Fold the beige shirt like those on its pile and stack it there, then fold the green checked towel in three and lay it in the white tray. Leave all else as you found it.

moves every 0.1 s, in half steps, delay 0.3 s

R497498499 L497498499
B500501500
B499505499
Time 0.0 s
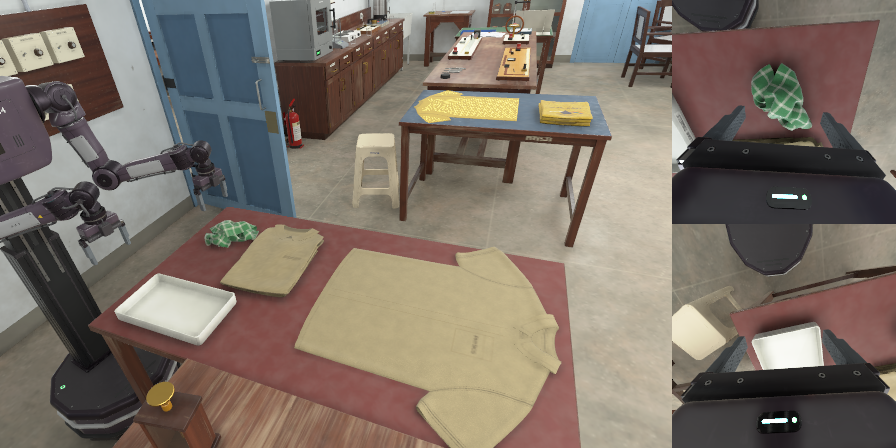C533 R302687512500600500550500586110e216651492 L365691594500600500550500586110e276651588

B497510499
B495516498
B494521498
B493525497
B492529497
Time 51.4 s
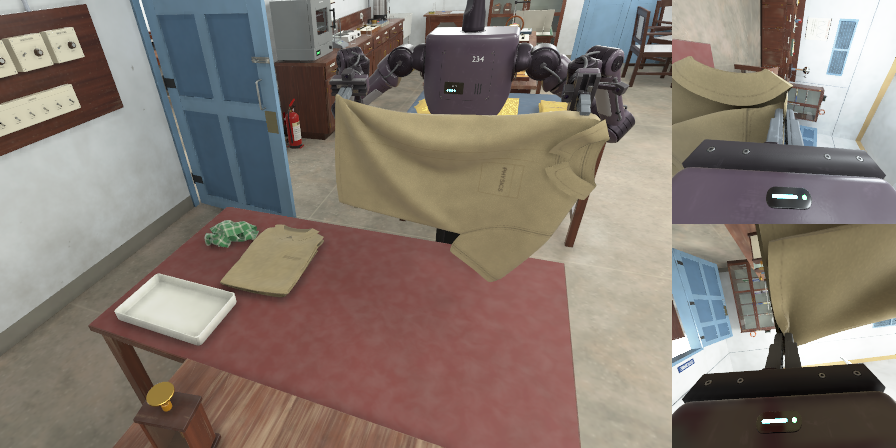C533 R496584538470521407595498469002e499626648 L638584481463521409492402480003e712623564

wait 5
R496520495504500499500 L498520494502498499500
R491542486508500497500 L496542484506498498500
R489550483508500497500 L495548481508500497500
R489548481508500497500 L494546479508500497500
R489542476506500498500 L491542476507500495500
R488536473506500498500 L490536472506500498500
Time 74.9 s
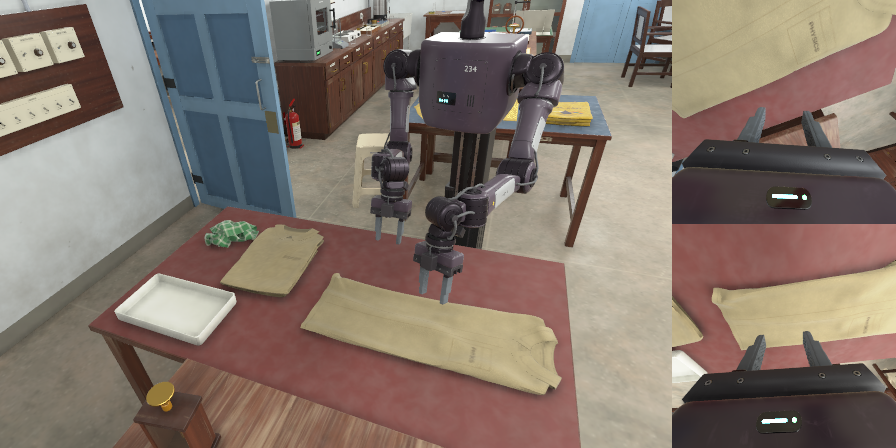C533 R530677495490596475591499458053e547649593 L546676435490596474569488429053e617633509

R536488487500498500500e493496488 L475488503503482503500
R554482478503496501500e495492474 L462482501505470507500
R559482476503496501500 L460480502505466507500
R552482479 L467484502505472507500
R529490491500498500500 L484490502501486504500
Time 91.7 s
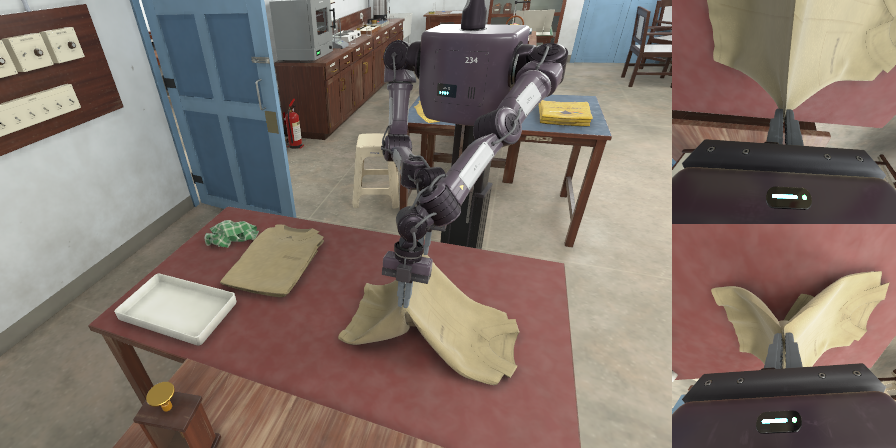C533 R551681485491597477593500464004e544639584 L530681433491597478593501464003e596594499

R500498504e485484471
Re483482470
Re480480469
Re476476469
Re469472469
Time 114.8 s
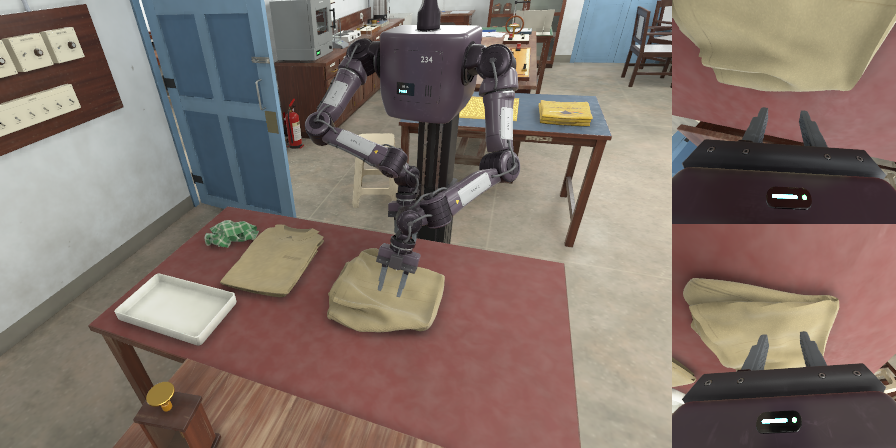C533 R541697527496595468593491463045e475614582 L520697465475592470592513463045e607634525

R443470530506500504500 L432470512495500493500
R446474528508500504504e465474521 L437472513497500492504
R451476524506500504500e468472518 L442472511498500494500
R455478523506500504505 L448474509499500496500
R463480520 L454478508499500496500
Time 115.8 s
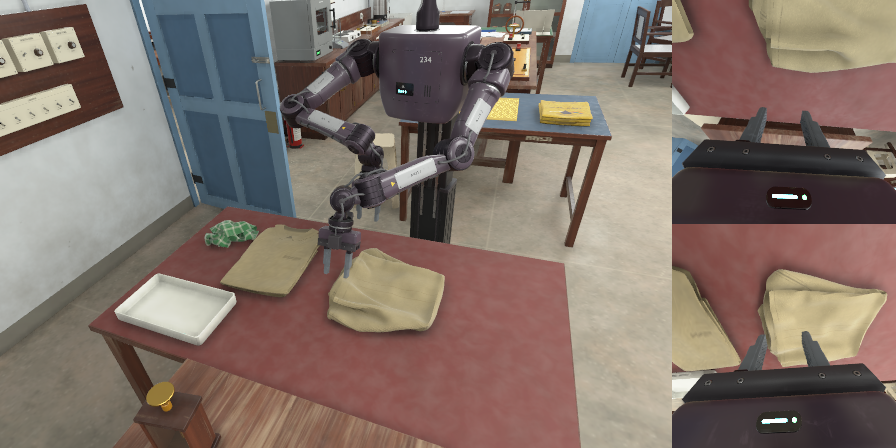C533 R513684540491597477593499463050e458603596 L486683469486593465593500463049e576620523

L504498500
hold
hold
R503500503 L505498502
hold
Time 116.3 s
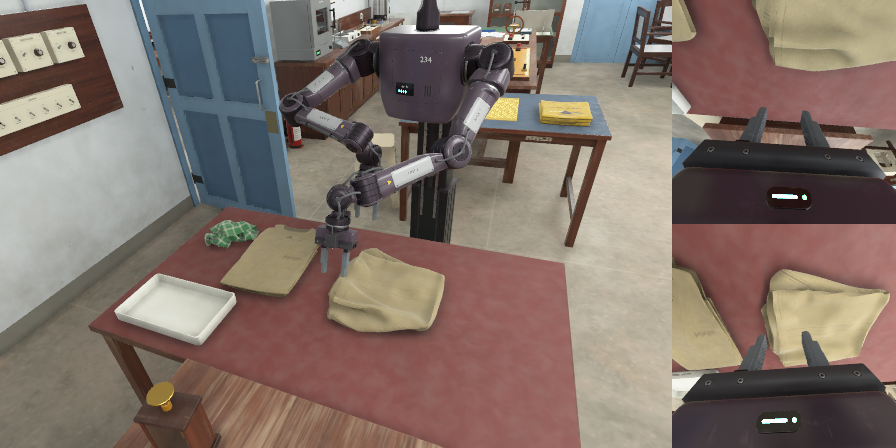C533 R512684540491597477593500463050e458603595 L486683469486593465593500463049e575620523

hold
hold
hold
R503500501 L503498501
R503510501e500510496 L503508501e492500495
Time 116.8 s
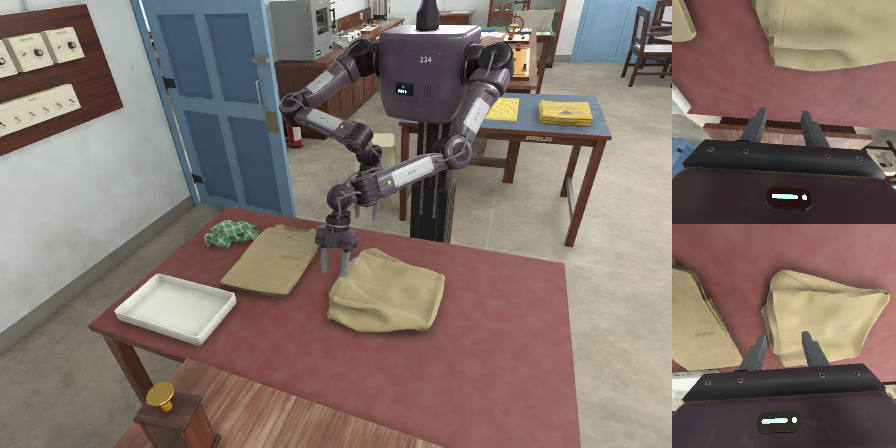C533 R512684540491597477593500463050e458603596 L486683469486593465593500463049e576620523

R503524501e500524496 L503522501e492514495
R502536499e500536500 L504536500e493530498
R502546499e501544502 L503546503e492534501
R501546502e501544502 L503548503e492534501
R501544504e500542500 L503542501e492534501
R503540501e499540498 L503538503e494534500
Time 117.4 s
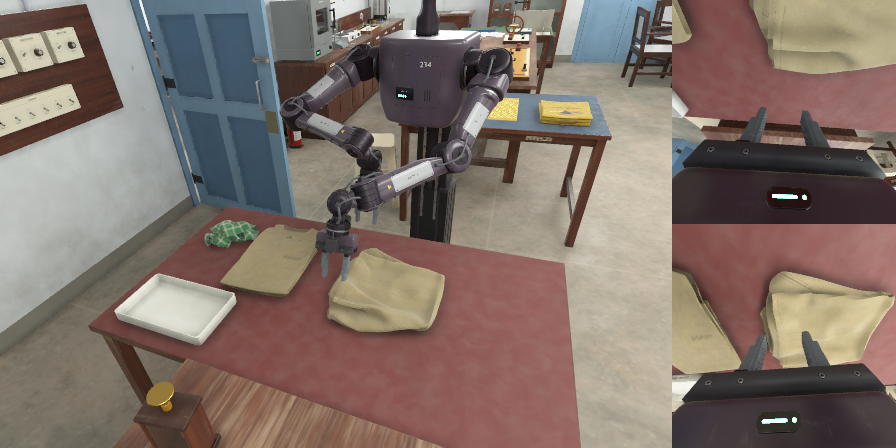C533 R513691540491597477593500463050e458611595 L486690469486593465593500463049e575626522

R503536501e501538497 L503536503e493534498
R503536501e499540498 L504538500e493534498
R503538501e500542500 L504538500e494536500
R503540501e502540499 L503538501e494536500
R503538501e499538498 L503536503e494534500
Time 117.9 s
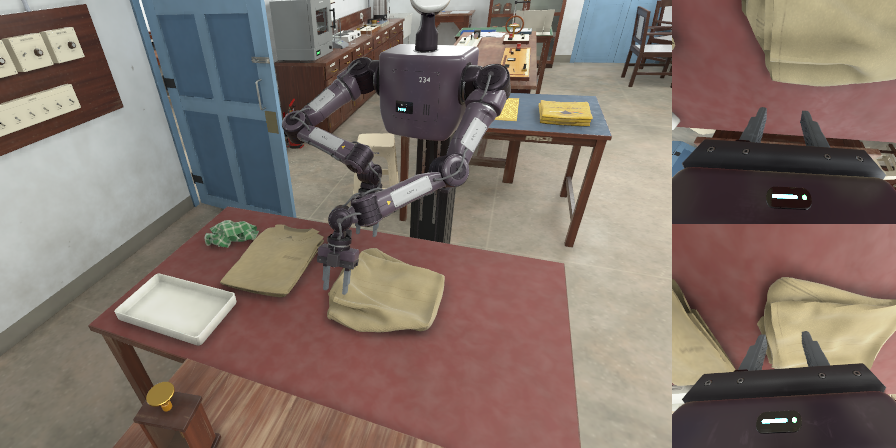C533 R513703540491597477593500463050e458622596 L486702469486593465593500463049e575637522

R503532501e499536498 L503532503e493534498
R503522501e499532496 L503522501e495532498
hold
hold
hold
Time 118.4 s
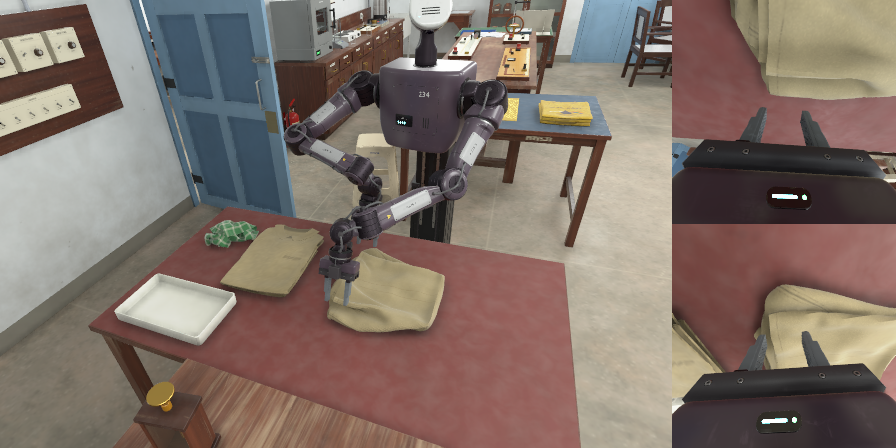C533 R513713540491597477593500463050e458633595 L486713469486593465593500463049e575648522

hold
hold
R504510499 L506510498
R505522496 L507520495
R507528495 L508528493
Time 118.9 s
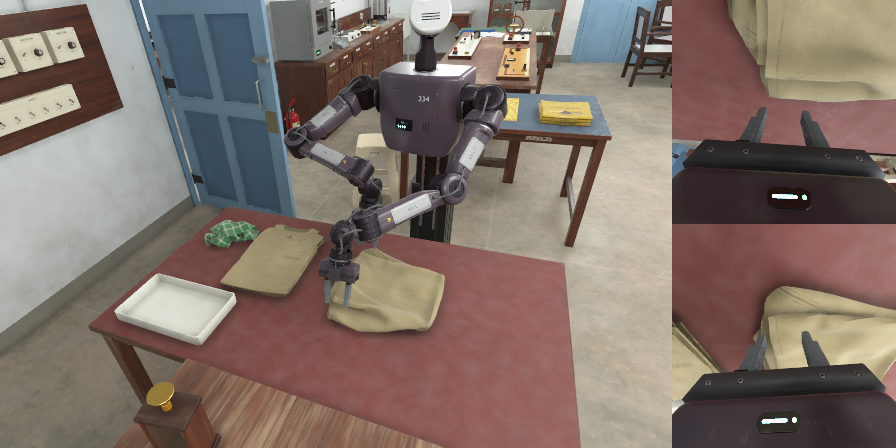C533 R513714540491597477593500463050e458633595 L486713469486593465593500463049e575649522

R509530495 L507530491
R509528495 L507528491
R509524495 L506524493
R506524498 L506524498
R503528501 L505526502
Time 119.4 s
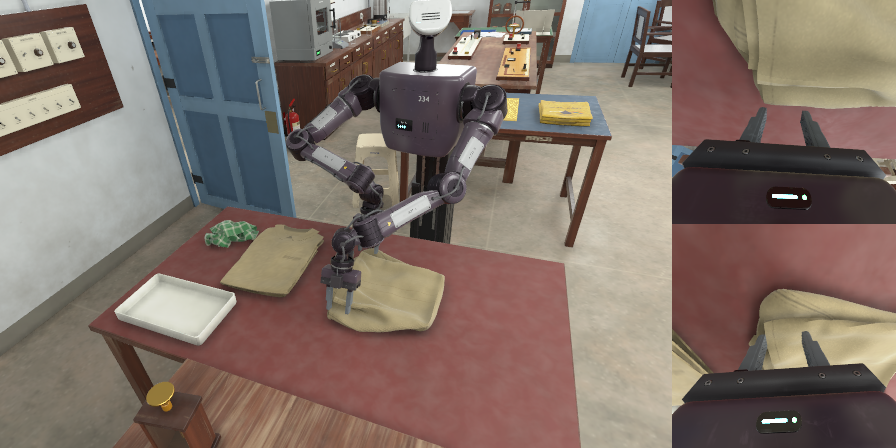C533 R514721539491597478593500463050e460637595 L487720467486593465593500463049e574648522

R501530504 L503528503
R501526502 L503526503
R501516502 L503514503
L505506502
R501504502
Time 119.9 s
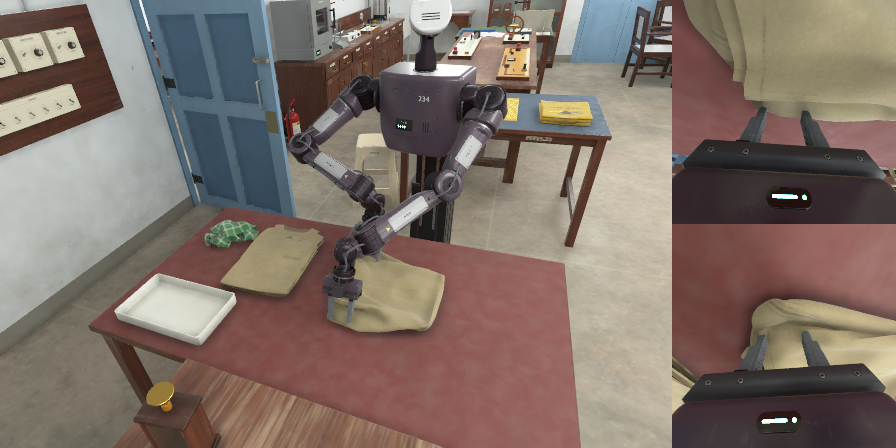C533 R515728538491597477593500463050e461639596 L487728466486593465593500463049e570646524

hold
hold
hold
R501504502503500501490 L506504504501500497490
R501504502503500501490 L506504504501500497490
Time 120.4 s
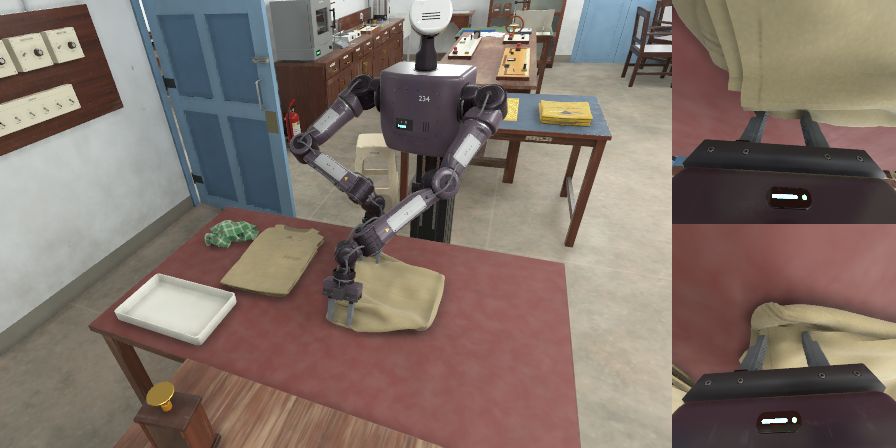C533 R515729538491597477593500463050e461640596 L487729466485592465593501463049e570645524

R501504502500500500490 L506504504500500500490
hold
hold
L505502502501500497504
R503504501500500500493 L505502502501500497496
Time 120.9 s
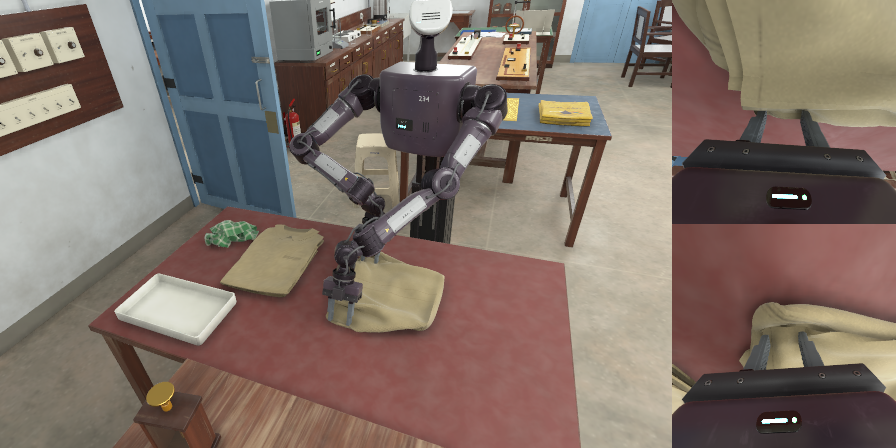C533 R514729538491597477593500463040e461640596 L487729466485593465593501463039e570646524

L504502505
hold
hold
hold
hold
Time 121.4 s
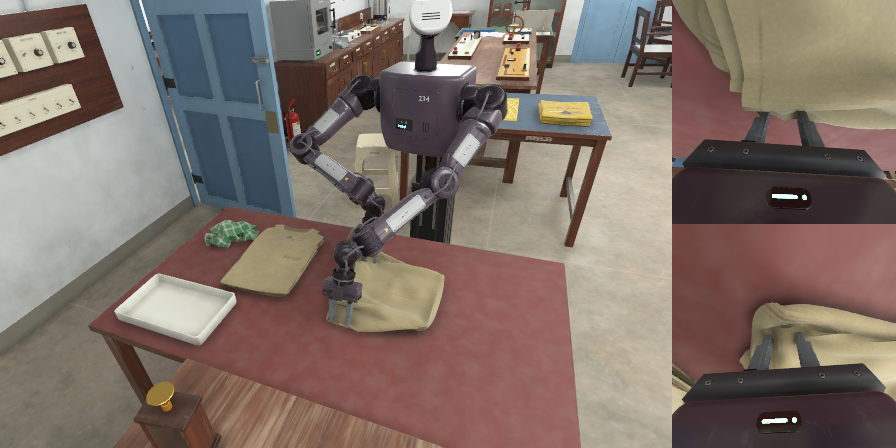C533 R514729538491597477593500463034e462640596 L487729466486593465593500463035e569645524

R503502501500500500492 L507502502500500500490
L507502502500500500490
L508500504500500500503
hold
hold
hold
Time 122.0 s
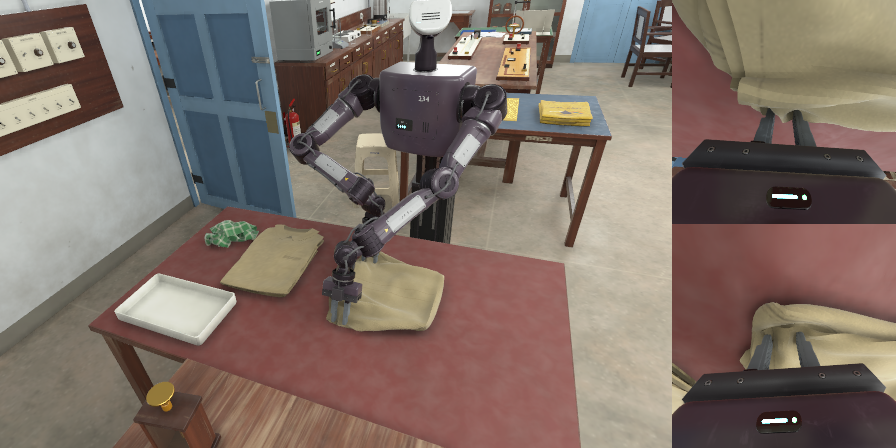C533 R514729538490597477593500463033e462640595 L487729466485593465593501463025e570645524

R503504501500500500493 L505502502499500498490
L505502502499500498490
L505500502502500499490
hold
hold
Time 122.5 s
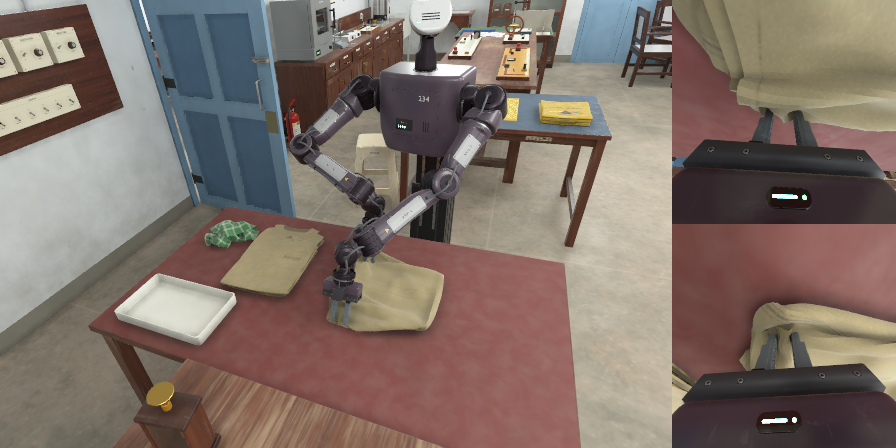C533 R514729538490597477593501463020e462640595 L487729466486593465593500463028e569645524

L506500504500500500503
R503502501502500499490 L506500504500500500493
R503502501502500499490
hold
L505500502500500500490
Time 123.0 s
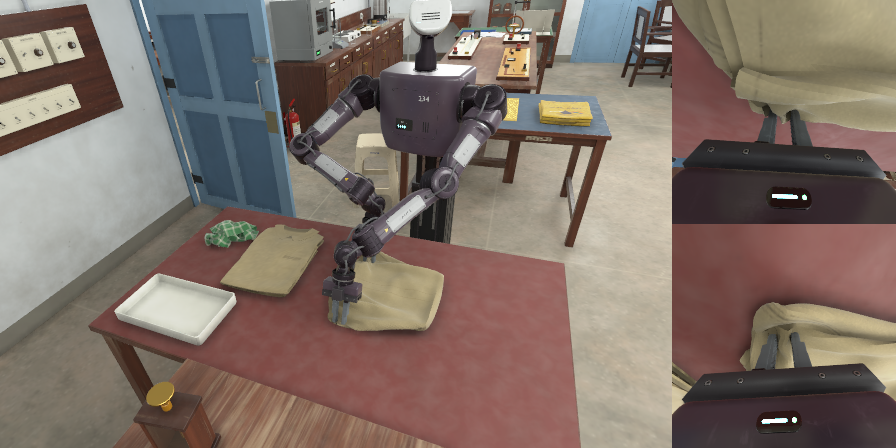C533 R514729538490597478593501463020e462640595 L487729466486593465593500463019e569645524

hold
hold
R505502502499500498496 L506502504499500498496
hold
hold
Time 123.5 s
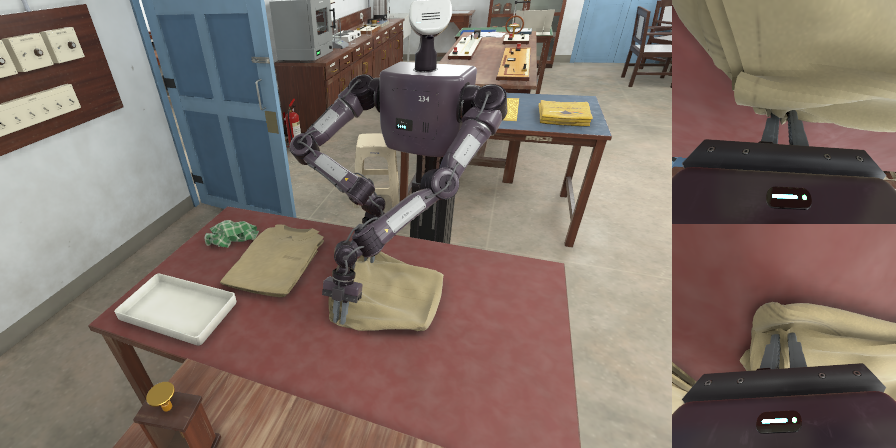C533 R514729538490597478593501463011e462640595 L487729466486593465593500463012e569645524

R501504504500500500493
hold
hold
hold
hold
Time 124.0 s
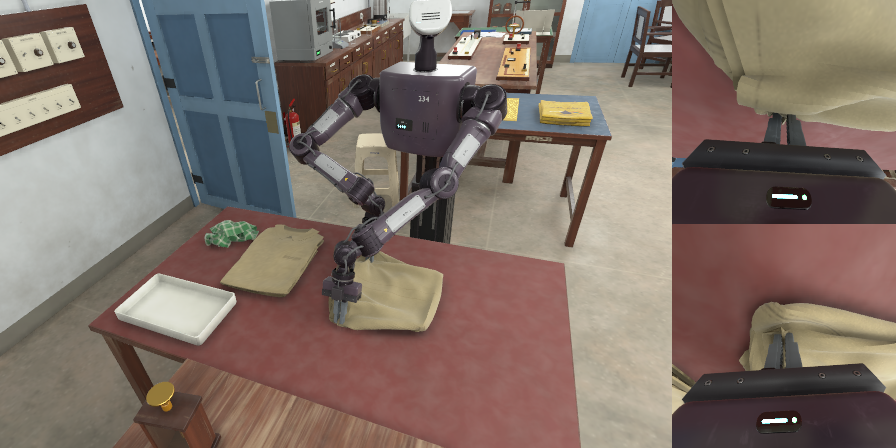C533 R514729538491597477593500463004e461640596 L487729466486593465593500463008e569645524

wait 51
R506490500500500500500e500492489 L511488500
R512476498498500501500 L516474496500500500500
R514468497497500503500 L515466494499498503495
R514464497497498503500 L515464494
R514464497496500501500 L513464495498500501500
R514466497496500501500 L512466493
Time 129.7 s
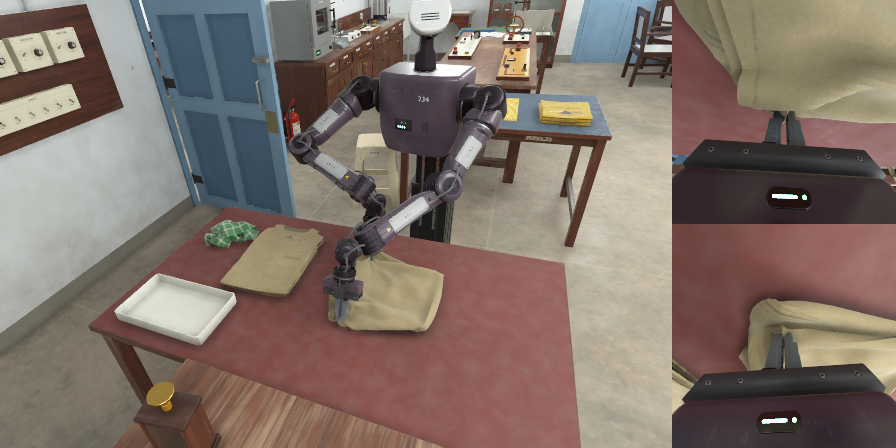C533 R516725538490597476593500463003e462639594 L488725465486592464593500463007e574648522

R517470494 L517470494
R523470492496500501500 L522470490498500501500
R524470491 L526470488
R527472492497500503500e514484463 L526472488498500501500
R527472492e512468453 L524472489
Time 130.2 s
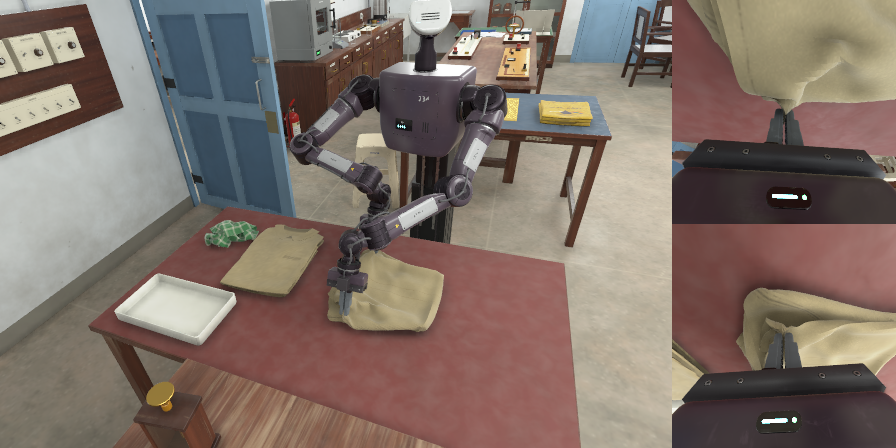C533 R520716536489596473593500463003e463638590 L492716463485592463593500463003e581651520

R525470493496500501500e513462455 L526470488498500501500
R525470493e514468463 L524470489
R523474494498500501500e517492477 L522474490
R514484497e512506491 L513482495
R504496500
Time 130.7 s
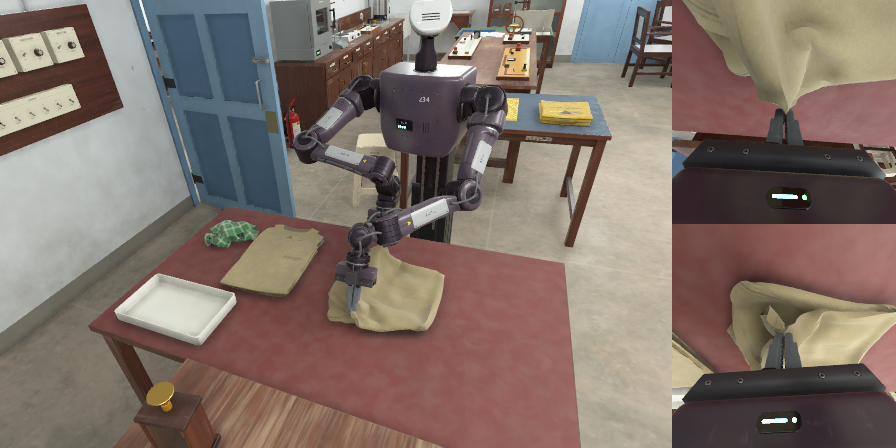C533 R527708533488595470593500463003e468631579 L499709459485591462593500463003e587654519

hold
hold
L501498502498500501500
hold
hold
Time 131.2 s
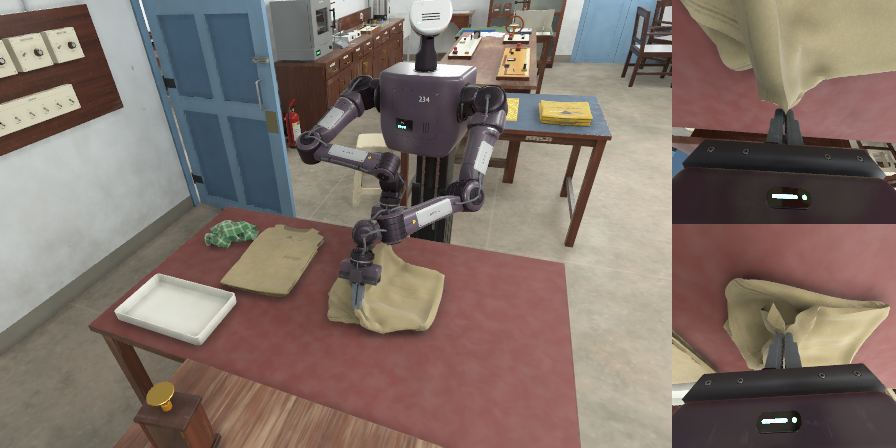C533 R529707532488595470593500463003e469631578 L500707458485591462593500463003e588654519

R501498502
hold
R512492498496500495500e496494501 L510494498
R533484490493500486500e491490503 L524484489498500501500
R548478485490500480500 L534476483e522500490
R551476481489500476500 L538474482496500501500
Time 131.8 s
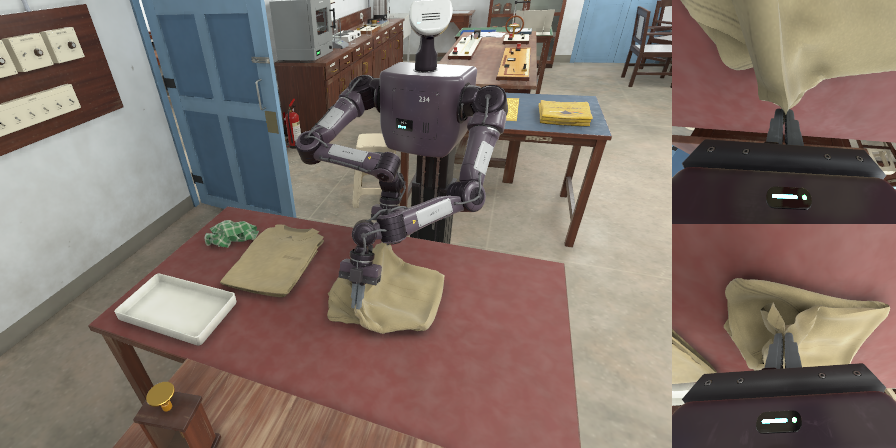C533 R529707532488594469593499463003e469631578 L501706458484591461593500463003e589654519

R551478481489500476500 L540476481
R549476484489498476500 L538478482498500501500
R549478484490500480500 L533480486498500501500
R549486482493500486500 L529484487
R549490482497500491500 L530490489
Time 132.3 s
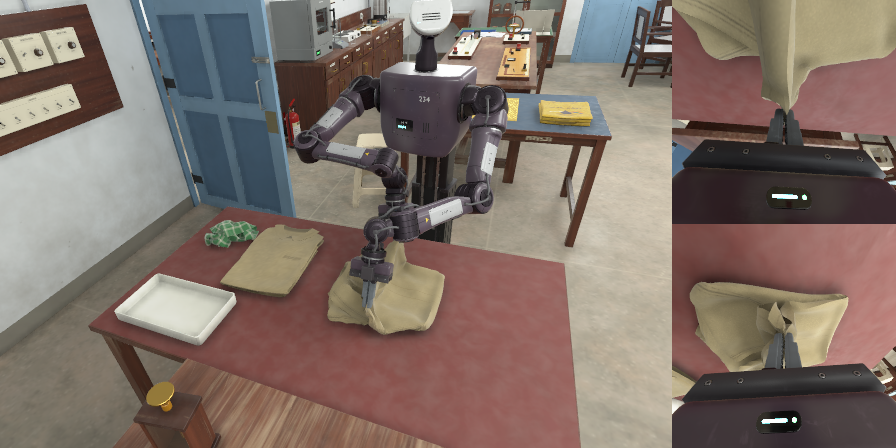C533 R542701527507592461591478464003e467632581 L510701453484590459593500463003e596656518

R549490482497500492500e525502476 L528492490
R551492483497500492500e527508480 L528492490
R549492484495500493500e531526491 L528490490
R536492489496500495500e523528500 L521492494
R516496496
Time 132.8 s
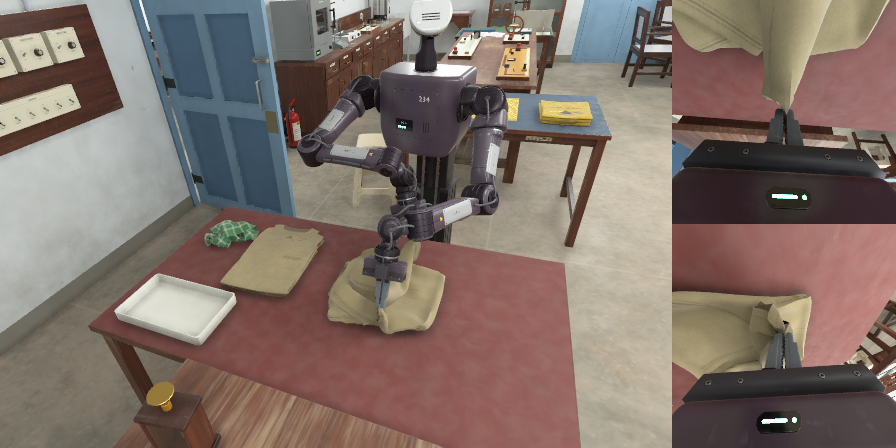C533 R555698522517589457587466465003e473635576 L518697449483589458593500463003e600658518

L501496502
hold
R500498504 L499498503
hold
hold
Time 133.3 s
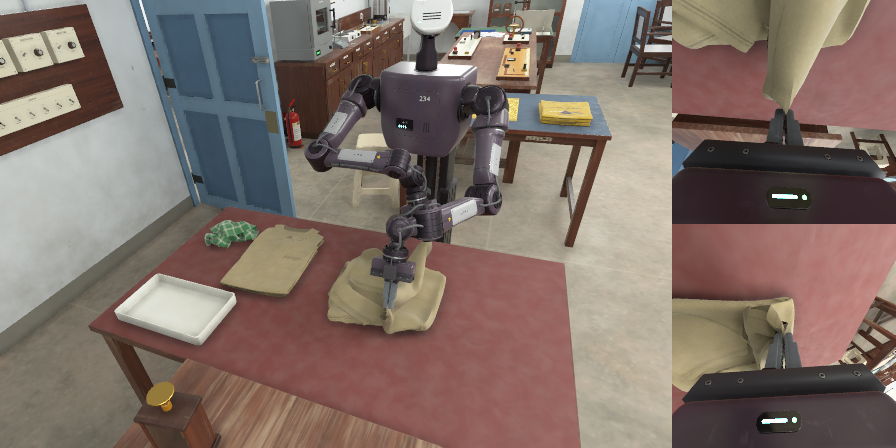C533 R561697519519587455586463466003e477638576 L522697447483589458593500463003e601658519

L500498504
L498498505
hold
hold
hold
B500503501
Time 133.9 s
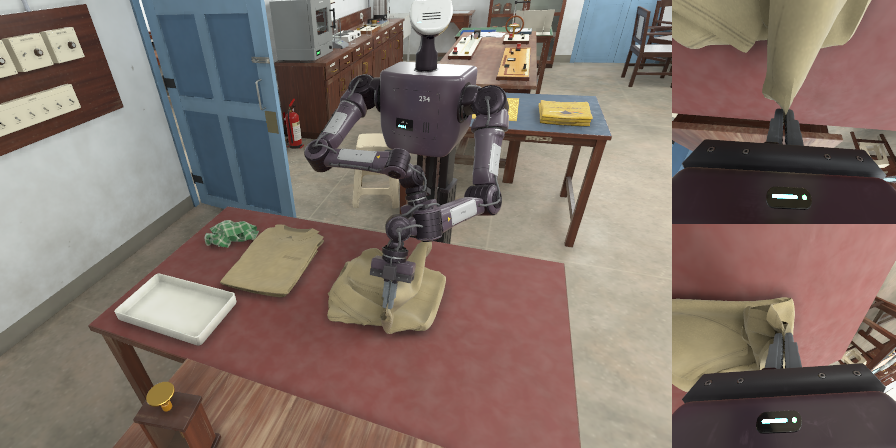C533 R561697520519587455586463466003e477638576 L522697447483589458593500463003e601658519

B498511505
B496524510
B494536515
B493545518
B492550521
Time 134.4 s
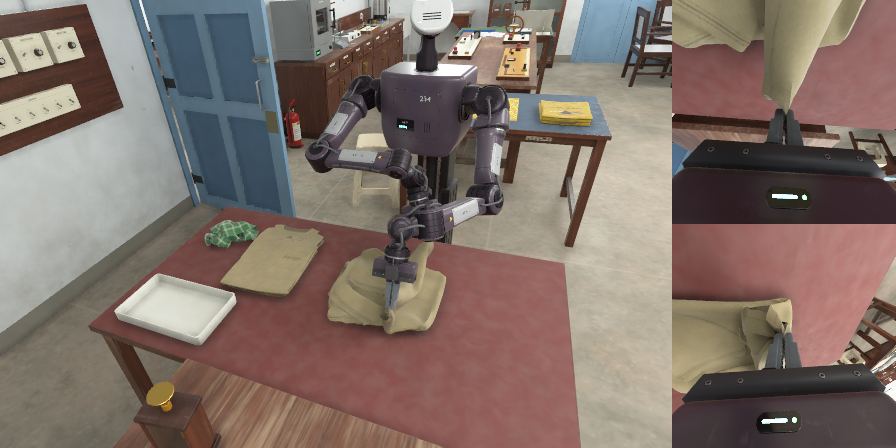C533 R566697518521587455587462467003e482638572 L527696445485589458594499465003e607658517

B491553522
B491552522
B491548521
B493541518
B495532514
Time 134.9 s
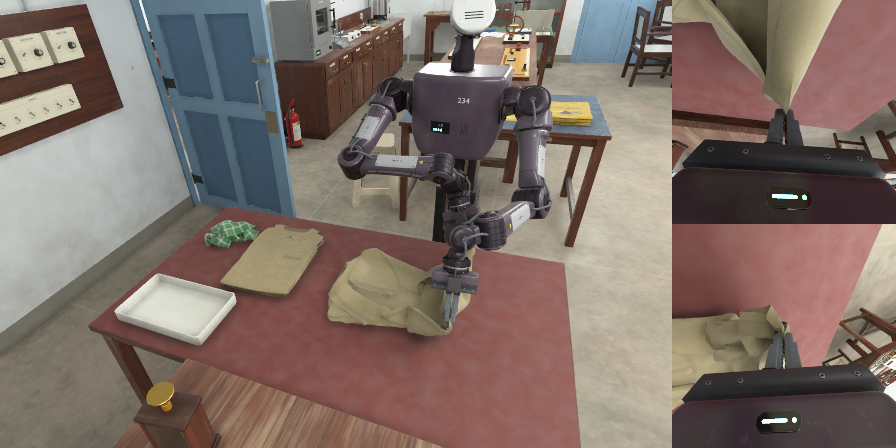C533 R601697507523587457589463474003e511638555 L568697431487589457596500472003e641658510

B496521509
B498509504
hold
hold
hold
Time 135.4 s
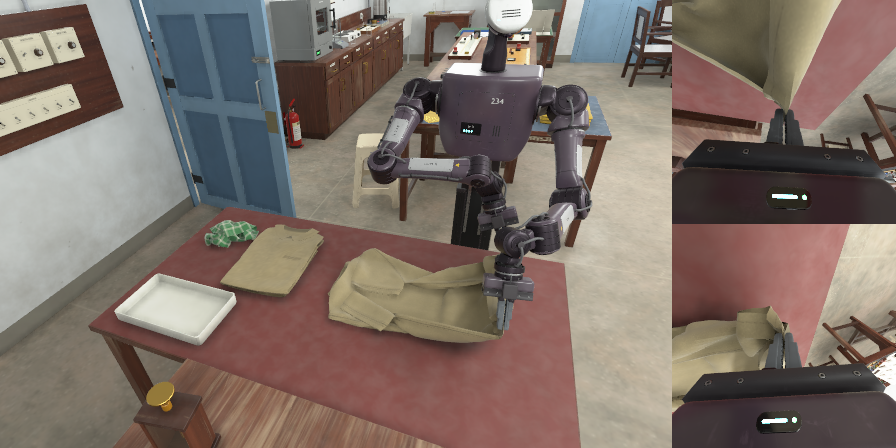C533 R621697502525588459590464478003e528638546 L592697425489589457597501476003e659658507

hold
hold
hold
R499498503
hold
